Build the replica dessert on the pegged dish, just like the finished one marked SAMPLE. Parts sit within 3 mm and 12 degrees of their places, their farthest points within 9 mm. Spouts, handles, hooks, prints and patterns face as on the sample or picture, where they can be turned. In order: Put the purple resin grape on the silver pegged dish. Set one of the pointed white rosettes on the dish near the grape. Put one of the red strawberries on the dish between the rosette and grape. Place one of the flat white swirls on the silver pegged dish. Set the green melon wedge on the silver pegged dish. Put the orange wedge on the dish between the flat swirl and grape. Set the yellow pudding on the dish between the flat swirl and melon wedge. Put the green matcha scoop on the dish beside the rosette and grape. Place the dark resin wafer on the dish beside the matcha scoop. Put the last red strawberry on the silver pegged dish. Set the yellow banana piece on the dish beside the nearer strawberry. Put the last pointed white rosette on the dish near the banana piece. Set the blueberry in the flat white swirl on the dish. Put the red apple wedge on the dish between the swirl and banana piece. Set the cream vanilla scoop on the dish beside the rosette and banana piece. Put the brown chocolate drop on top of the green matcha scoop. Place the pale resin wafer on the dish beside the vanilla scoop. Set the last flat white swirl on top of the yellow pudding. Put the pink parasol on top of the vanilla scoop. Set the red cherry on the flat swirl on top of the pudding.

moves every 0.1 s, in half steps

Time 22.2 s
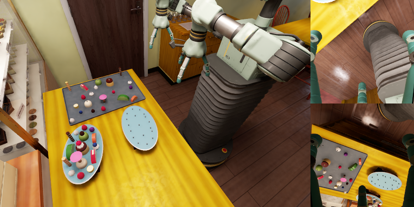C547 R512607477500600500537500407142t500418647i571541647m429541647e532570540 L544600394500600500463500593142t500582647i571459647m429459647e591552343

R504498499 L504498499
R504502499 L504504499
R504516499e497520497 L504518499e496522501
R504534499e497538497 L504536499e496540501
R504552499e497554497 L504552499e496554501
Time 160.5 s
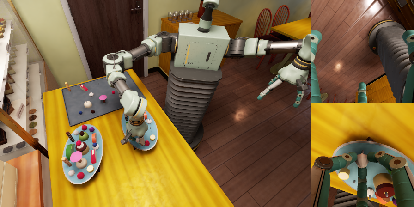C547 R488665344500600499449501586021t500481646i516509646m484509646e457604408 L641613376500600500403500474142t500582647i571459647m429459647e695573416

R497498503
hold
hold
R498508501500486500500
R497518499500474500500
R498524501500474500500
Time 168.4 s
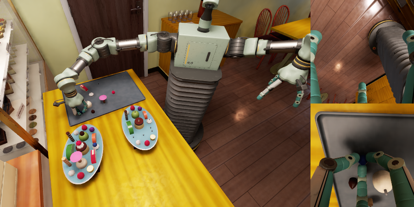C547 R395685399500600500498500600015t500486647i514508647m486508647e428611460 L640613376500600500403500474142t500582647i571459647m429459647e695573416

R503482501
R506458500t500507497
R522432497
R552416491
R582414485
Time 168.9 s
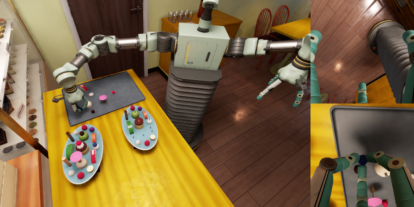C547 R398676398500600499498501600014t500486647i514508647m486508647e428608462 L640613376500600500403500474142t500582647i571459647m429459647e695573416

R603420480
R611426479
R617430477e503480491
R617436477e504478482
R621444476
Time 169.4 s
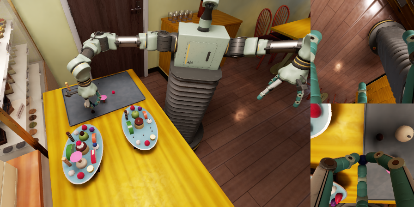C547 R424659392499600499498501600014t500486647i514508647m486508647e427604464 L640613376500600500403500474142t500582647i571459647m429459647e695572416

R623452476
R627458476
R629462476
R629464476
R628464474
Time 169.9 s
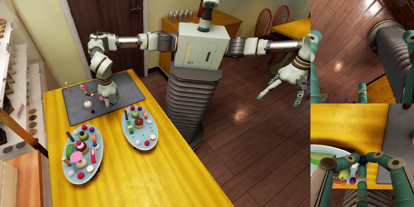C547 R449651387499600500498500600014t500486647i514508647m486508647e429601455 L640613376500600500403500474142t500582647i571459647m429459647e695573416

R626466474
R629474476
R629484476
R631496475
R631502475
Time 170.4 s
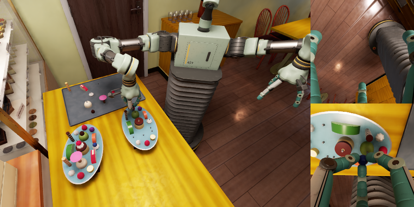C547 R480647381499600500498500600014t500486647i514508647m486508647e436599437 L641613376500600500403500474142t500582647i571459647m429459647e695573416

R627514476e553506406
R619530477499500498500e555516412
R592548484e545528432
R554562492e528538459
R521554499
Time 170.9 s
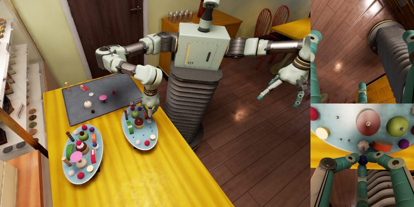C547 R501656377499600500498500600014t500486647i514508647m486508647e446602420 L641613375500600500403500474142t500582647i571459647m429459647e695573416

R501534504i491494495m510496495
hold
hold
hold
hold
hold
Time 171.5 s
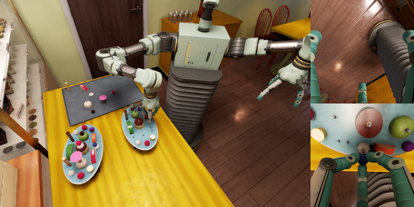C547 R501659377500600500498500600014t500486647i514508647m487508647e446605420 L641613376500600500403500474142t500582647i571459647m429459647e695573416

hold
R498498501
R496498501
hold
R499498503
hold
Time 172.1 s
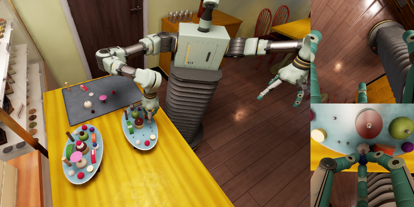C547 R501659377500600500498500600014t500486647i514508647m487508647e446605420 L641613376500600500403500474142t500582647i571459647m429459647e695573416

hold
R499510504
R500522506i490496495
R498528507
R499524504
R499518503
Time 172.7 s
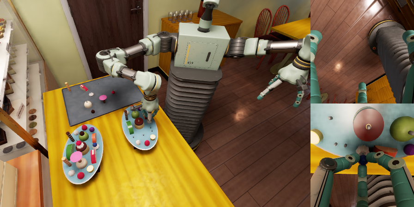C547 R501663377500600500498500600015t500486647i514508647m487508647e445608421 L641613376500600500403500474142t500582647i571459647m429459647e695573416

R501516502
R501514502
R501514502
hold
hold
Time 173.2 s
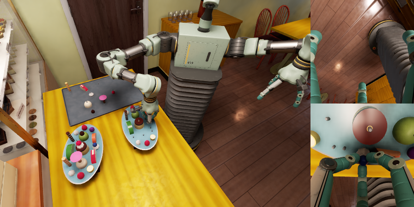C547 R501666377500600500498500600015t500486647i514508646m487508646e445609421 L641613376500600500403500474142t500582647i571459647m429459647e695573416

hold
R501500502t500503499i495497498m505498498
R501498502t500501500i499500500m501500500
R501496502t500498500i501501500m499501500
R501492502t500497500i502501500m498501500
R501472502t500496500i503502500m497502500
R499444503t500491500i507504500m493504500
R487412506t500486500i512507500m488506500
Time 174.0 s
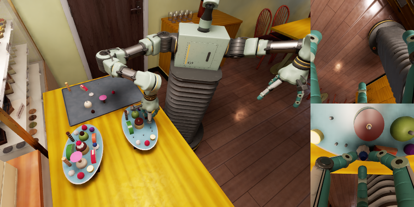C547 R501662377500600500498500600024t500481647i518511647m483510647e446607420 L641613375500600500403500474142t500582647i571459647m429459647e695573416

R470400510500502500500i509505500
R436422522500508500500
R403456531500512500500
R379486541500514500500m499501500
R372496545500514500500
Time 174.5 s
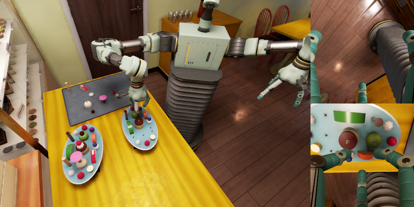C547 R483648382500600499505501600046t500469647i527516647m473515647e438599433 L641613376500600500403500474142t500582647i571459647m429459647e695573416

R376500550500514500500
R379502554500514500500
R381504555501514502500
R380506557501514502500
R383512560501514502500
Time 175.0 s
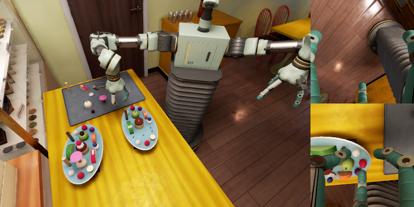C547 R456650394500600500516500599046t500469647i527516647m473516647e429601456 L641613376500600500403500474142t500582647i571459647m429459647e695573416

R385518566500514500500
R388520569500514500500
R389520571500514500500
R394520574501514502500
R395520576501514502500
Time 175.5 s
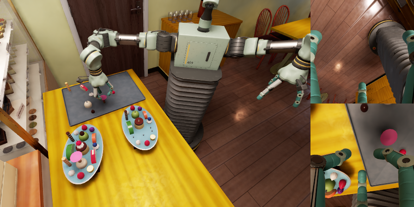C547 R431655409501600500526500596046t500469647i527516647m473516647e427605477 L640613376500600500403500474142t500582647i571459647m429459647e695573416

R398518579501514502500
R399520583500514500500
R402524586500514500500
R405528587501514502500e510514560 Le496500495
R410532589501512502500
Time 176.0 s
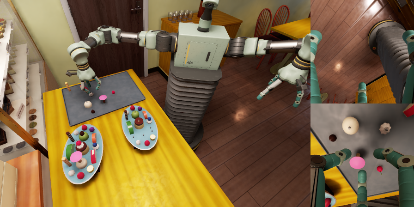C547 R408661427501600500537500593046t500469647i527516647m473516647e428607493 L640613376500600500403500474142t500582647i571459647m429459647e695573416

R412534589501512502500
R416538594500512500500
R418538595501514502500
R421538596501514502500e512510536
R426540593501512502500e508514525
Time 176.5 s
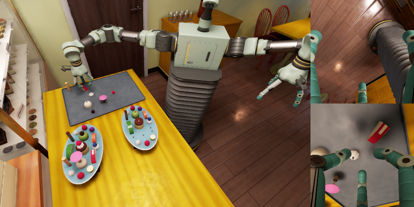C547 R389670448501600500546500589046t500469647i527516647m473516647e431609504 L640613376500600500403500474142t500582647i571459647m429459647e695573416

R441546577500510500500
R461548553
R482532527
R495514510
hold
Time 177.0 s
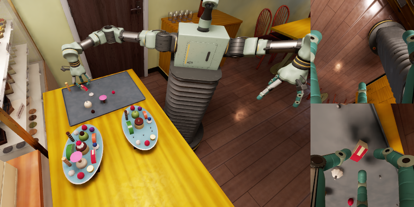C547 R382678456501600500549500587046t500469647i527516647m473516647e432612506 L640613376500600500403500474142t500582647i571459647m429459647e695573416

hold
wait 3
R503496501
hold
hold
R507498496499502503500
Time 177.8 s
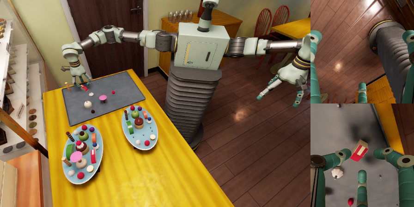C547 R382678456501600500549500587046t500469647i527516647m473516647e432612506 L640613376500600500403500474142t500582647i571459647m429459647e695573416

R508502491
R508512491
R505520496500502500500
R504526501
R503526501
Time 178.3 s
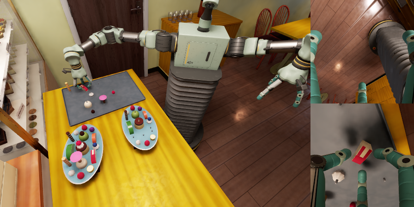C547 R383681455500600500550500587046t500469647i527516647m473516647e432612506 L640613376500600500403500474142t500582647i571459647m429459647e695573416

R501520502
R501512502
hold
R503500501
hold
hold
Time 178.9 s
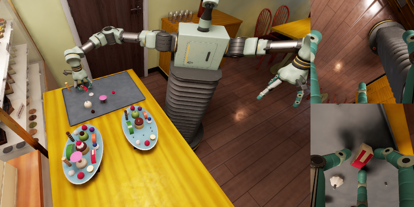C547 R383685455500600500550500587046t500469647i527516647m473516647e431613505 L640613376500600500403500474142t500582647i571459647m429459647e695573416

hold
Rt500505500i496497500m504498500
Rt500506500i495497500m505497500
Rt500506500
Rt500506500i495497500m505497500
Rt500506500i495497500m505497500
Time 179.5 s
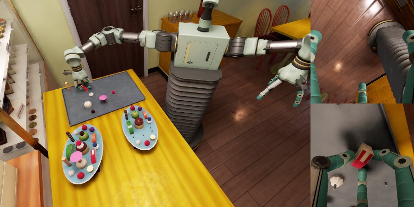C547 R383685455500600500550500587032t500477647i521512647m478512647e431613505 L640613376500600500403500474142t500582647i571459647m429459647e695573416

Rt500506500i495497500m505497500
Rt500501500i495497500m503499500
Rt500505497i494496497m506496497
Rt500512494i487492492m514491492
Rt500519490i481488488m521486487
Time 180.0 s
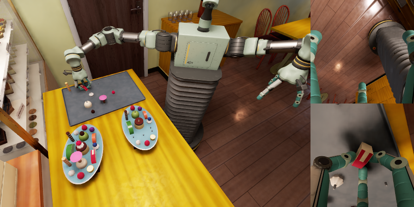C547 R383685455500600500550500587024t500479647i515510646m482512646e431613505 L640613376500600500403500474142t500582647i571459647m429459647e695573416

R503492501t500520490m520485487
R504472501t500519491i485488490m515488490
R509448495i489489492e501496504
R528428476500504500500i491488493
R551422451500508500500i491488492m510488492
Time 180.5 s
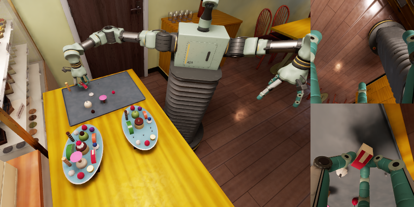C547 R386676452500600500551501586014t500480646i506510642m493510642e432612506 L640613376500600500403500474142t500582647i571459647m429459647e695573416

R572428431500512500500
R585436421500514500500
R591442419500516500500
R591446419500516500500
R591446421500514500500e488498451
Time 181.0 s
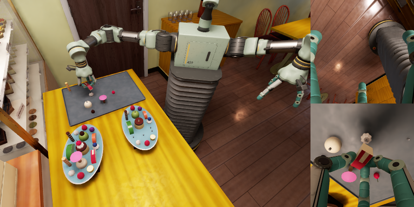C547 R404663435499600500560501580014t500480646i506510642m493510642e430609502 L640613376500600500403500474142t500582647i571459647m429459647e695573416

R593448420500514500500
R597452419499516498500
R600458420499516498500
R602466419499516498500
R602470421500516500500
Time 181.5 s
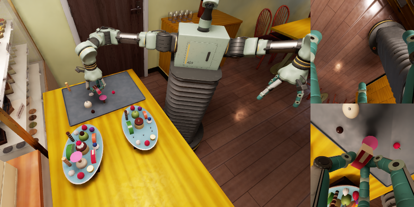C547 R425654417499600500569500572014t500480646i506510642m493510642e427607488 L640613376500600500403500474142t500582647i571459647m429459647e695573416

R605474422500516500500
R605476424500516500500
R605476424499516498500
R605476424499516498500
R609474428499516498500
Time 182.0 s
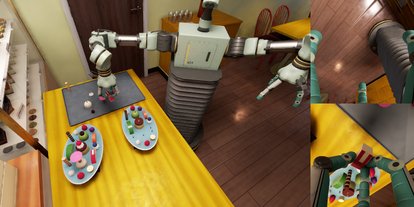C547 R446650401500600500577500564014t500480646i506510642m493510642e427603468 L640613376500600500403500474142t500582647i571459647m429459647e695573416

R609476428498516501500e521472392
R612480431498516501500e526478390
R612486431498516501500e534480387
R612494433499518498500
R612502433499518498500
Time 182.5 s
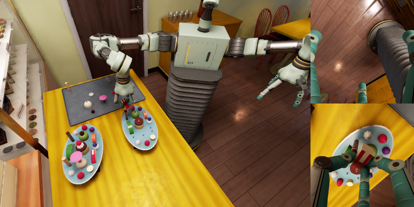C547 R473647383499600500585501553014t500480646i506510642m493510642e433598443 L641613376500600500403500474142t500582647i571459647m429459647e695573416

R613506434499516498500
R616508436500516500500
R616508438500516500500
R613514441500516500500
R595538451497514499500
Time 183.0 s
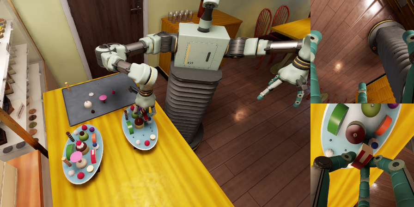C547 R498649369499600501591500542014t500480646i506510642m493510642e447599419 L641613375500600500403500474142t500582647i571459647m429459647e695573416

R573566465497510499500
R540580482
R515574493
R500546500
R497520503
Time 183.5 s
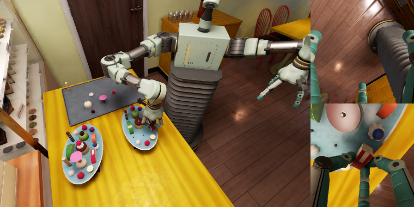C547 R506664365500600500592500539014t500480646i506510642m493510642e453609412 L641613375500600500403500474142t500582647i571459647m429459647e695573416

hold
hold
hold
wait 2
R497498503
hold
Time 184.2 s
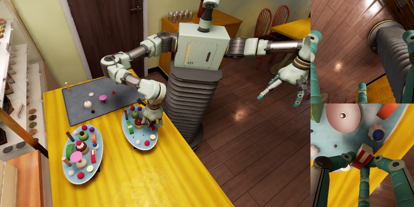C547 R505664365500600500592500539014t500480646i506510642m493510642e453609412 L641613376500600500403500474142t500582647i571459647m429459647e695573416

hold
hold
R501510502494500506500
R501520502489500512500
R501526504489500512500
R501522502
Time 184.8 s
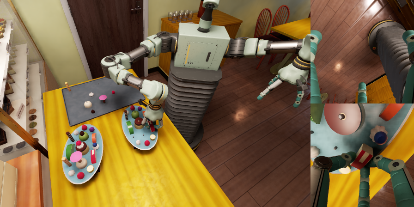C547 R505667365494600495592507539014t500480646i506510642m493510642e453610412 L641613376500600500403500474142t500582647i571459647m429459647e695573416

R501518502
R499516503
R499518503
R499520503
R499518503
